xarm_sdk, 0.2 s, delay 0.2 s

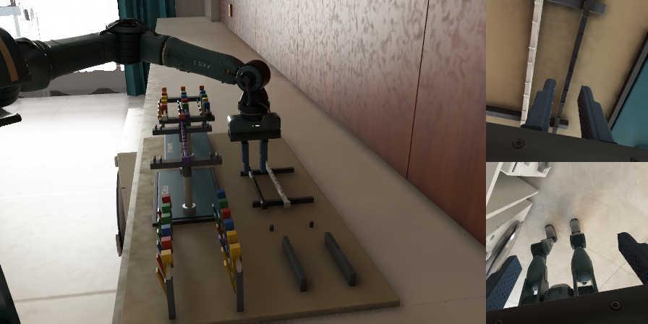R 395 -133 258, 0 0 -100, 0 -100 0, 110. L 319 636 67, 0 1 -100, -72 -70 -1, 27. Base. Camera 878 -189 481, -54 75 -37, 82 58 -2
right.set_servo_cartesian([394.8, -133.3, 257.7, -179.9, 0.0, -0.1])
right.set_gripper_position(850)
left.set_servo_cartesian([319.4, 635.8, 67.1, -179.6, 0.1, -45.8])
left.set_gripper_position(209)
base.move(0.0, 0.0, 0.0)

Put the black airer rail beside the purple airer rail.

right.set_servo_cartesian([394.9, -133.1, 257.6, -179.9, 0.0, -0.1])
left.set_servo_cartesian([319.3, 635.9, 32.0, -179.7, 0.3, -45.9])
base.move(0.1, 0.0, 0.0)
